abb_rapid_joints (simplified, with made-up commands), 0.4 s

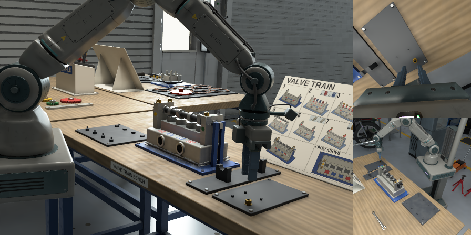R joints 16 42 -16 92 15 48 -30, 561 -254 905, 0 1 -100, -14 -99 -1, 30. Torso joints 528. Base. Camera 50 -1123 1244, 34 92 -21, 94 -34 4
MoveAbsJ [15.6,42.4,-16.5,91.6,15.3,48.4,-30.1], v10, fine, tool0;
g_MoveTo 29.5;
Set_torso [527.7];
Set_base [0.0,0.0,0.0];

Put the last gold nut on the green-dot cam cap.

MoveAbsJ [17.8,45.2,-14.7,91.3,15.0,45.1,-34.7], v80, fine, tool0;
